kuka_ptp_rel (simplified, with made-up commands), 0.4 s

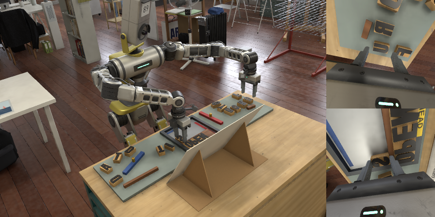R joints 102 19 -114 87 -77 71 -27, 474 -67 47, 0 0 -100, 100 0 0, 50. L joints 66 67 -59 82 80 -97 104, 457 450 74, 0 -1 -100, -100 -3 0, 64. Torso joints 382. Base. Camera 1405 -775 904, -71 48 -51, 60 79 -10

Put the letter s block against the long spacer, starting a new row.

R: PTP_REL {A1 -0.08, A2 0.51, A3 -0.06, A4 0.33, A5 -0.30, A6 -0.38, A7 -0.20}
R: GRIP(64.7)
